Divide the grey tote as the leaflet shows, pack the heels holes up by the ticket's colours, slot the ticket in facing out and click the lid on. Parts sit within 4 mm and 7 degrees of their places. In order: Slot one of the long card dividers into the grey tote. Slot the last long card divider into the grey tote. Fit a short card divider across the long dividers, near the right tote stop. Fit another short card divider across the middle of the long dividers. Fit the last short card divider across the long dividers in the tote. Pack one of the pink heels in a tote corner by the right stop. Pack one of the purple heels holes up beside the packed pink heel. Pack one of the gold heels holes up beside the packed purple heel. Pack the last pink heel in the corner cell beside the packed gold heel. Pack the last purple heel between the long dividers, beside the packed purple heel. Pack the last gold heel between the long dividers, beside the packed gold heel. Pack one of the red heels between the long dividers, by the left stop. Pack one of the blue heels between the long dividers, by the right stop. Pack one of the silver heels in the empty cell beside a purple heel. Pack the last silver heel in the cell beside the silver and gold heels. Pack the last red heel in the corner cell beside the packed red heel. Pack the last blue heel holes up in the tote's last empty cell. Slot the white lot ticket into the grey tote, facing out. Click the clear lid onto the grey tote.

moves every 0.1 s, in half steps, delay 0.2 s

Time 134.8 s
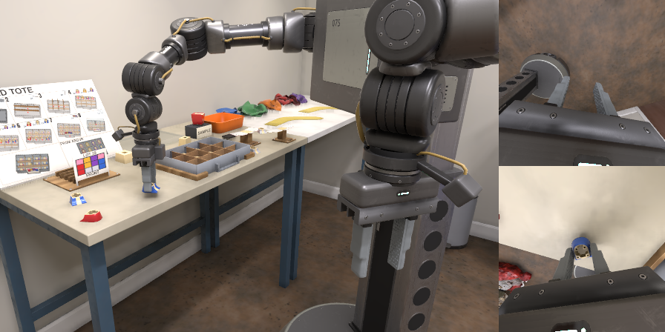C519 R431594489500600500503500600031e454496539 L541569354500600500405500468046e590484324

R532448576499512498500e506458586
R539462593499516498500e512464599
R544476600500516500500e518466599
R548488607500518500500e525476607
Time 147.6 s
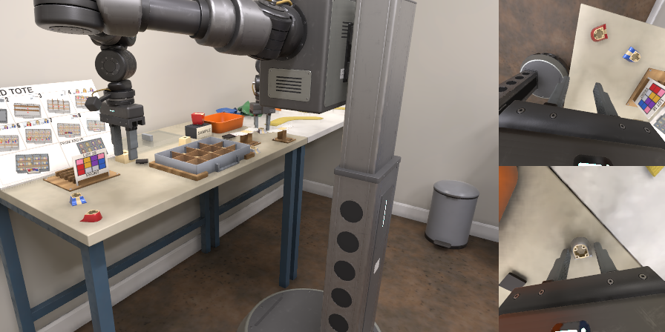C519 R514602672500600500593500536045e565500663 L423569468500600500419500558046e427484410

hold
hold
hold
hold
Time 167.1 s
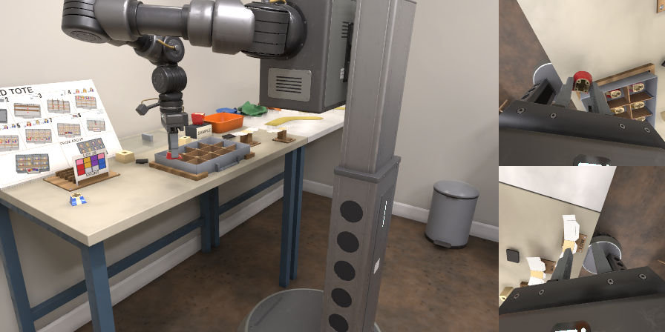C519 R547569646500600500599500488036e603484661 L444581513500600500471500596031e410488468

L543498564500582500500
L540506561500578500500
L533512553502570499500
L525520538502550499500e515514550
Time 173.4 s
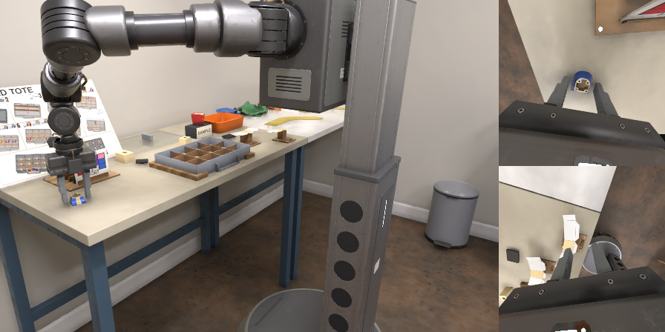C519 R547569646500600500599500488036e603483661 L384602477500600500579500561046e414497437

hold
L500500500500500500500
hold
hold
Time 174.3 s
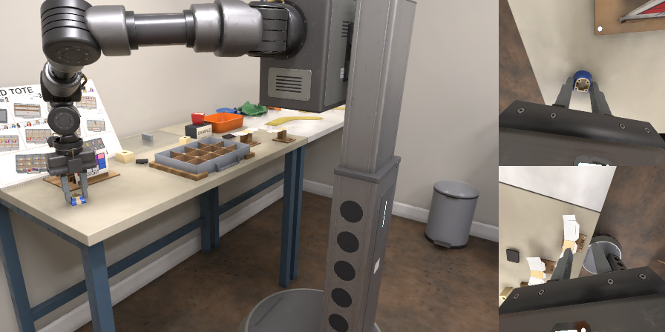C519 R547569646500600500599500488036e603484661 L384601477500600500579500561031e414495436

L545448545500496500500
L560460559499494498500
L569474568499494498500e490480536
L574482576500494500500e488484548
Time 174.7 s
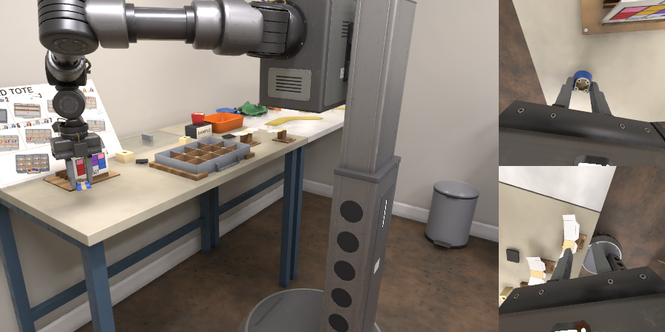C519 R547569646500600500599500488036e603483661 L390590483499600500578500563031e414491436

L579488578500494500500
L581490579500494500500
L583492579499494498500
L582492581501494497500
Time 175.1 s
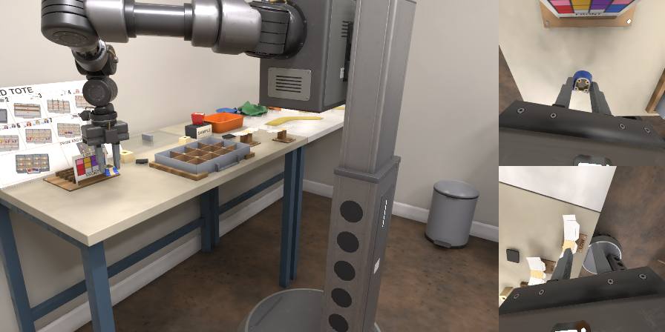C519 R547569646500600500599500488036e603483661 L405587498499600500575500566031e412489446

L582492583501494497500
L584492583500492500500e494494596
L584492583500492500500e499492603
L584492581500494500500
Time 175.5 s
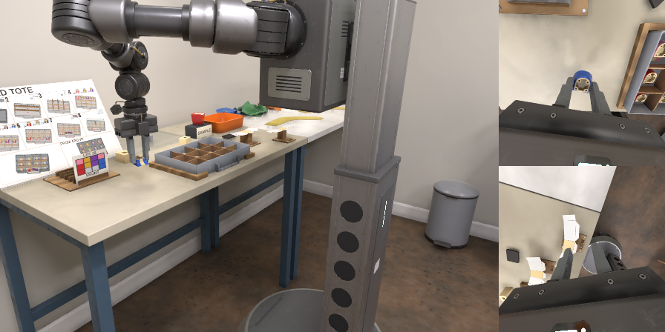C519 R547569646500600500599500488036e603483661 L420585511500600500573500569031e410489458

L582490581500494500500
L584492581500494500500
L582490583502492499500
L582492581501494497500e536496610
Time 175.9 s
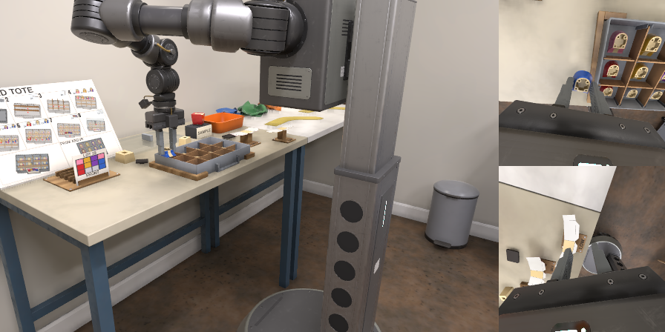C519 R547569646500600500599500488036e603483661 L437584528500600500569500572031e411489480

L581492579499494498500e542492608
L581490579500494500500e551476610
L584490583500492500500e559476609
L582492581500492500500e566486603
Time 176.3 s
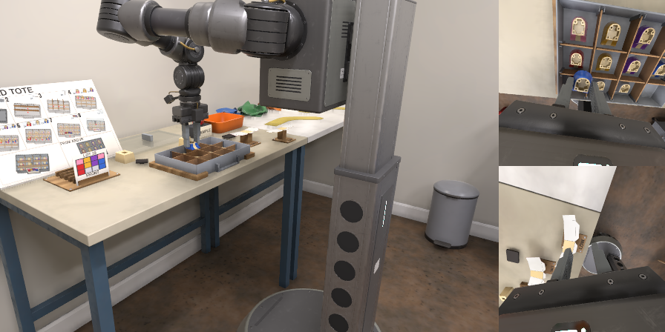C519 R547569646500600500599500488036e603484661 L454582544500600500566500575031e418488502

L584494581502494499500e564500591
L582496581502494499500e572506589
L578504576500494500500
L575510573500494500500
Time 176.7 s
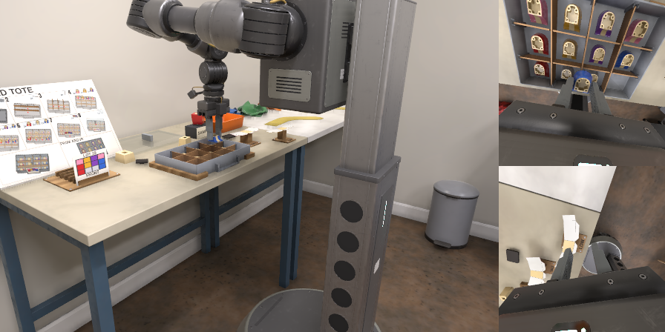C519 R547569646500600500599500488036e603484661 L473580562500600500562500579031e435485527

L560516559502496499500
L537522537502496499500
L518522517
hold
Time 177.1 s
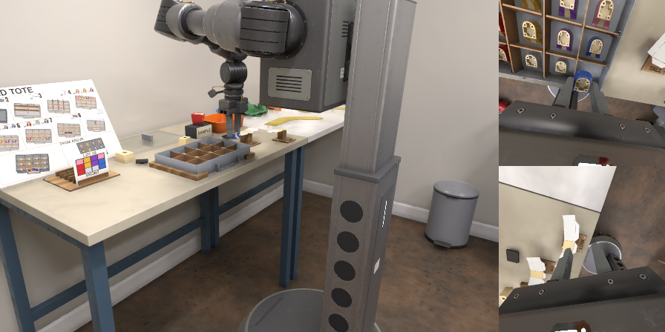C519 R548569646500600500599500488036e603483661 L486582574500600500559500581031e445488537

hold
hold
hold
L500518500
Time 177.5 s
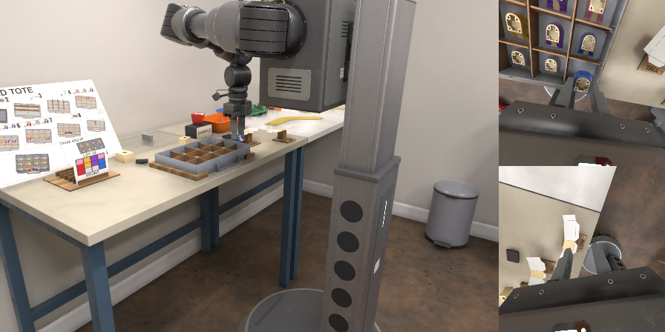C519 R547569646500600500599500488036e603483661 L488585576500600500558500581031e448490539

L499540498
L499560498
L500564500
L500558500
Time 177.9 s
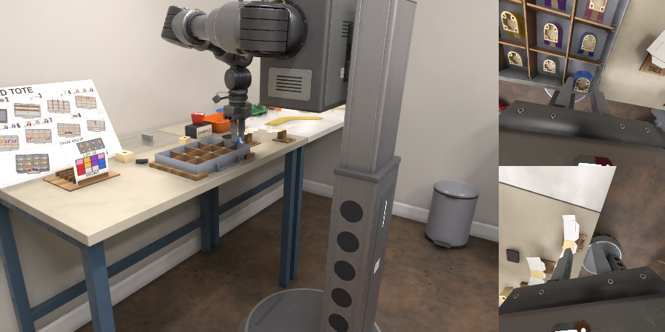C519 R547569646500600500599500488036e603483661 L488590576500600500558500581031e448496539

L500544500
L500524500
hold
hold
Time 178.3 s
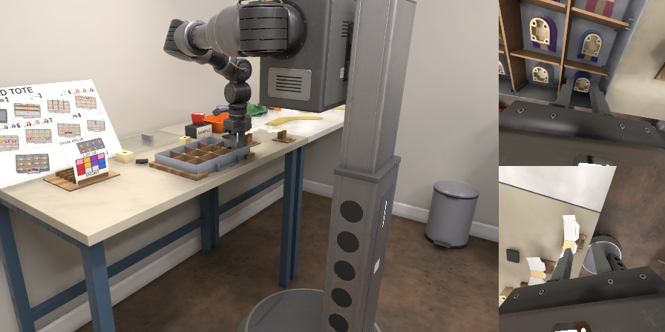C519 R547569646500600500599500488036e603483661 L488600576500600500558500581031e449502540

hold
L500500500
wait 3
L500500500500500500510
L499500498500500500505
hold
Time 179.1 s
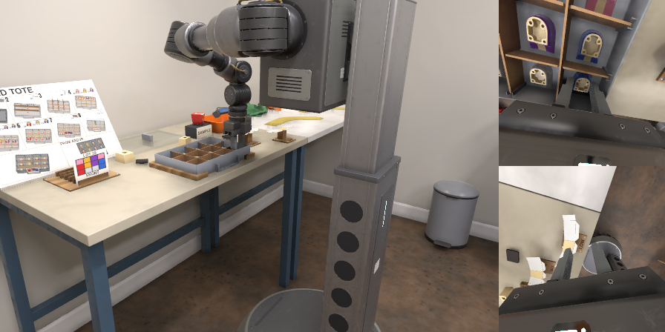C519 R547569646500600500599500488036e603483661 L488601577500600500558500581031e449502540

hold
L502500499
hold
hold
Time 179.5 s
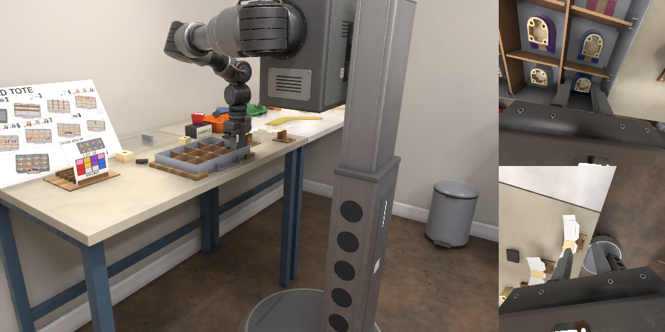C519 R547569646500600500599500488036e603483661 L488601576500600500558500581036e449502540

hold
L500492500
L500472500
L498448501
L497428499500502500500
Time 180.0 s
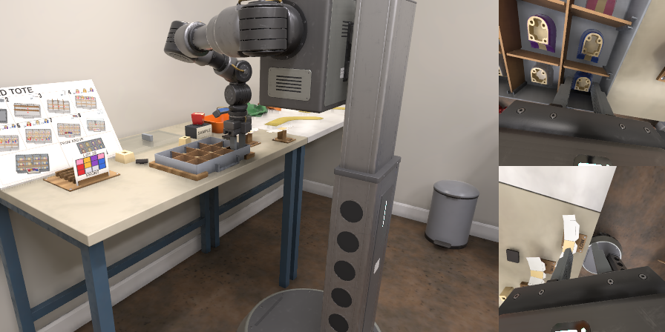C519 R547569646500600500599500488036e603483661 L488600576500600500558500581036e449502540

L486424490500506500500
L461432475500518500500
L433448458500528500500
L417464448500534500500
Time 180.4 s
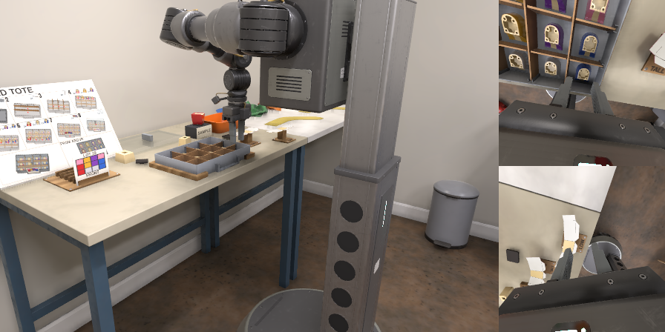C519 R548569646500600500599500488036e603483661 L487586575500600501560500580036e447493539

L409476444500536500500
L407482443498538501500e441466426
L406484441498540501500
L404484440498542501500
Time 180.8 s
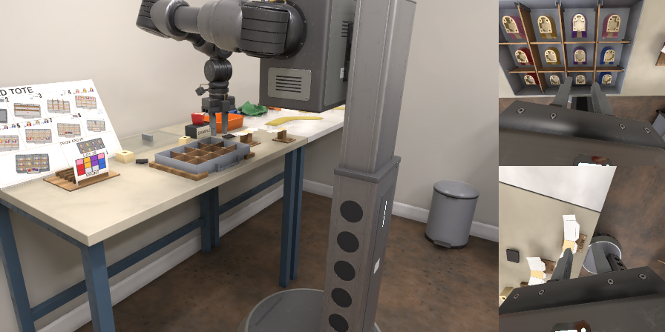C519 R547569646500600500599500488036e603483661 L470579566500600501578499563036e434485526

L403486438500542500500
L401488439500542500500
L404488440500540500500
L402486440500542500500e469478413
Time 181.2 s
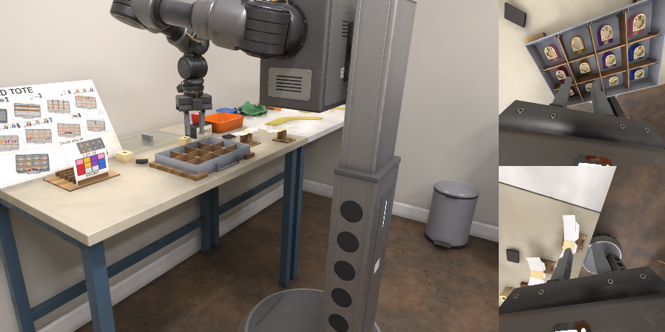C519 R547569646500600500599500488036e603483661 L448576552500600501594500535036e421478505

L402486440500542500500e477476419
L402486440500542500500
L401488439498542501500
L401488439500542500500
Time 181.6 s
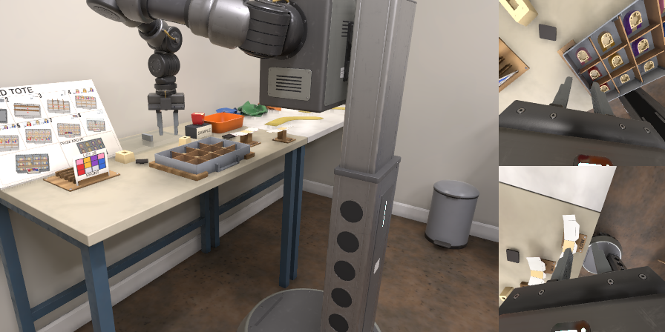C519 R547569646500600500599500488036e603483661 L430574542500600500599500510036e416475492

L403486438500542500500
L404486440500542500500
L404488440499542503500e494502447
L404492440499542503500e493514452
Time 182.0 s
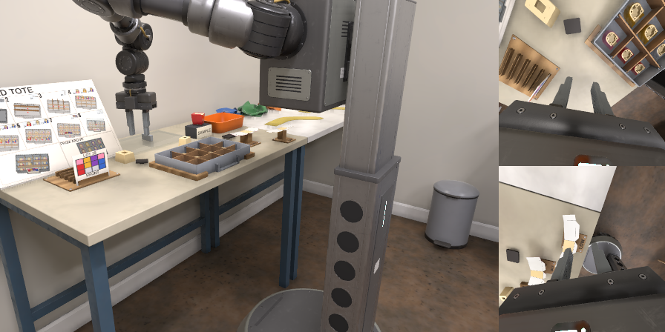C519 R547569646500600500599500488036e603483661 L411571530501600500598499481036e413472477

L406496441500540500500e493520458
L407502445500538500500e496516472
L420510452500534500500e497516482
L448520468499524503500e496524493
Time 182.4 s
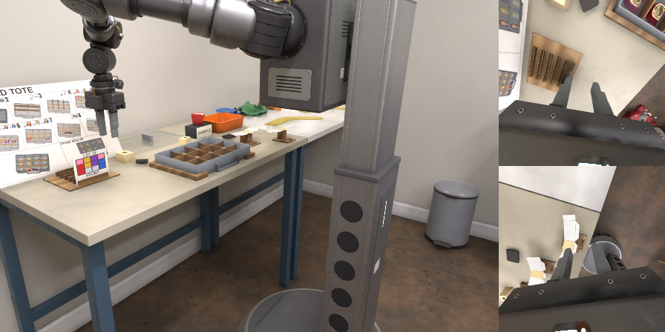C519 R547569646500600500599500488036e603483661 L391569519501600500589499455036e412474468

L474522483499514503500e496526493
L490514495
hold
hold
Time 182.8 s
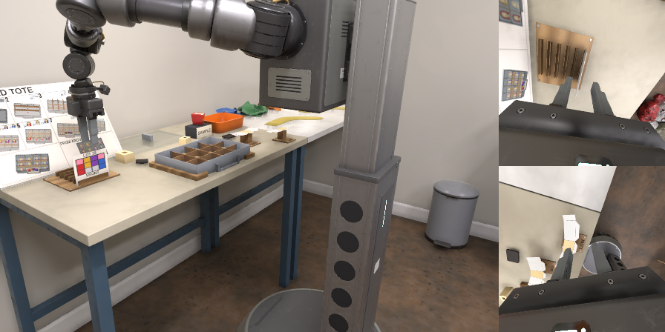C519 R547569646500600500599500488036e603483661 L381573513500600500581500442036e411479465

hold
L497512499500500500488
L497528497
L497544497
L497552499
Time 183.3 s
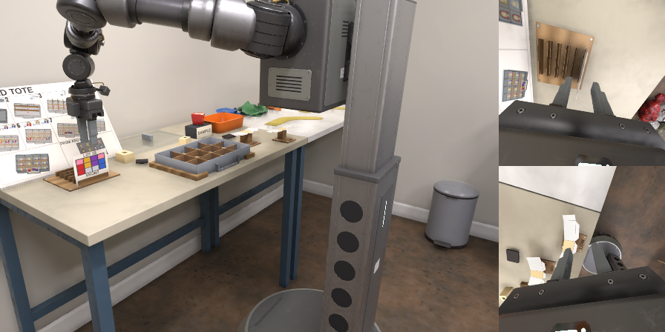C519 R547569646500600500599500488036e603483661 L381575513500600500581500442031e411481466

L498546501
L500532500
L500516500
hold
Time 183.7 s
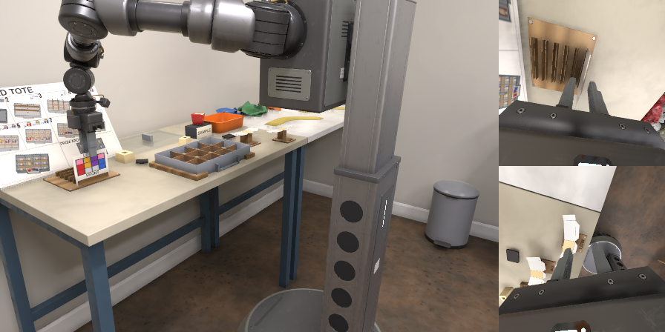C519 R547569646500600500599500488036e603483661 L380583512500600500581500442024e410485467

hold
hold
L500498500500498500476
hold
hold
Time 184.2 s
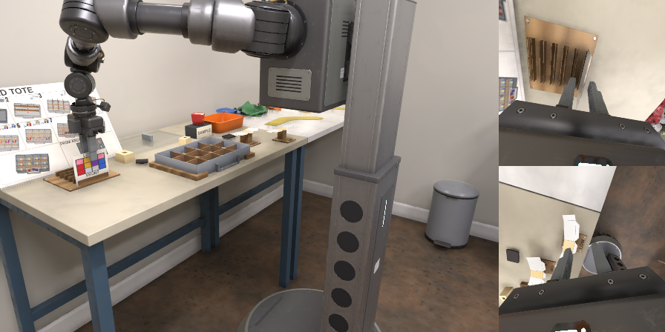C519 R547569646500600500599500488036e603483661 L380585512500600500581500442024e410487467

hold
hold
hold
L498490501
